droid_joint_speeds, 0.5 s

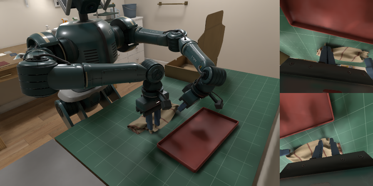R joints 98 26 -102 94 -83 80 -103, 469 -79 46, -1 1 -100, -18 -98 -1, 24. L joints 90 7 -104 47 -61 107 -145, 489 83 35, -54 4 -84, -10 -100 1, 2. Torso joints 271. Base. Camera 791 -479 468, -60 63 -49, 75 66 -6

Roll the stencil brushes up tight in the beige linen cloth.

[0.01, 0.03, 0.00, 0.01, 0.00, 0.01, 0.03, 0.78, 0.00, 0.00, 0.00, 0.00, 0.00, 0.00, 0.00, 1.00, 0.000, 0.000, 0.000, 0.000]
